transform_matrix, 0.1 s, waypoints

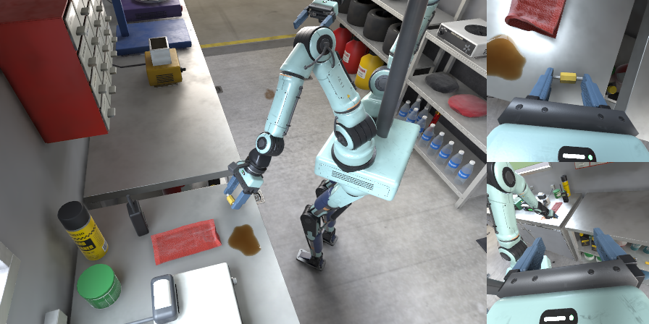R 273 -63 347, 16 92 -36, 97 -21 -9, 94. L 217 534 26, 30 46 -84, 83 -56 -1, 55. Camera -149 1052 844, 37 -59 -72, -85 -53 0
right matrix: 0.156 0.974 0.165 0.273 0.333 -0.209 0.919 -0.063 0.930 -0.088 -0.357 0.347; gripper: 0.094
left matrix: 0.469 0.831 0.298 0.217 0.694 -0.556 0.457 0.534 0.546 -0.007 -0.838 0.026; gripper: 0.055

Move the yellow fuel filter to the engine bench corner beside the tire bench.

right matrix: 0.155 0.974 0.165 0.273 0.333 -0.208 0.920 -0.063 0.930 -0.087 -0.357 0.347
left matrix: 0.469 0.831 0.299 0.218 0.695 -0.556 0.456 0.532 0.546 -0.006 -0.838 0.019; gripper: 0.051
